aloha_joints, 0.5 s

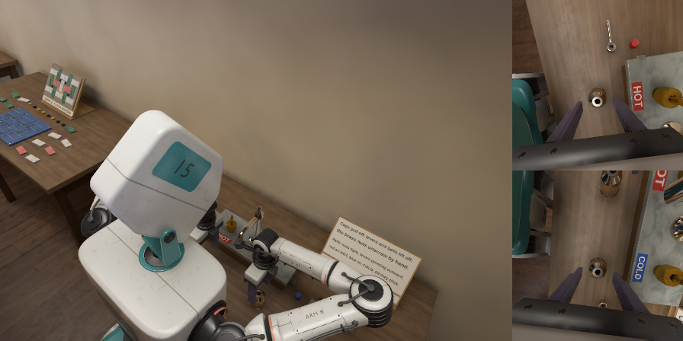R joints 111 39 -110 133 -82 74 -4, 308 -133 924, 0 0 -100, 100 6 0, 72. L joints 117 28 -114 132 102 -67 10, 292 96 924, 0 0 -100, 100 7 0, 72. Torso joints 351. Base. Camera -149 -398 1886, 62 44 -65, 63 -77 7
[2.041, 0.497, -1.987, 2.308, 1.776, -1.176, 0.177, 0.56, 1.943, 0.686, -1.921, 2.324, -1.430, 1.299, -0.067, 0.56, 0.351, 0.000, 0.000, 0.000]

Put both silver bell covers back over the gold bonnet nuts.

[2.015, 0.490, -2.012, 2.311, 1.730, -1.157, 0.201, 0.56, 1.914, 0.676, -1.943, 2.322, -1.475, 1.282, -0.051, 0.56, 0.351, 0.000, 0.000, 0.000]
